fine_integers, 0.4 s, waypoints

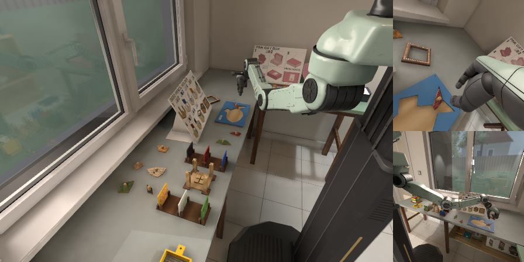R 373 -757 124, 0 0 -100, 29 -96 0, 12, tips 20 35 148, 21 78 150, 8 53 90, -14 48 80. Base. Camera 280 617 779, 23 -78 -59, -96 -27 -2
37284,-75727,12430,-31053,-4657,-38,1156,1966,3456,14847,2055,7755,15026,819,5289,8971,-1354,4847,7998,0,0,0

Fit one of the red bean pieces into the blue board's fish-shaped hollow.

38530,-74945,3766,-31156,-4060,4,1178,1971,3433,14850,2063,7763,15026,816,5281,8973,-1356,4846,8008,2,0,-3
